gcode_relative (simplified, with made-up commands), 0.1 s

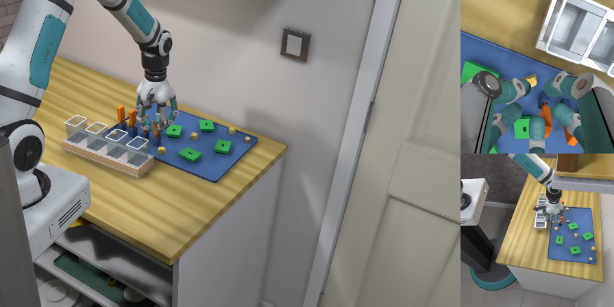R 588 -34 118, 1 0 -100, 63 77 1, 33, tips 0 -25 147, 24 -7 147, 14 20 146, -15 20 147, -24 -8 147. Base. Camera -540 -639 894, 79 26 -56, 36 -93 8

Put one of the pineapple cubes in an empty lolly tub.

G91 G1 X6.5 Y-1.4 Z-7.9 A0.0 B0.0 C-1.1 S33.2
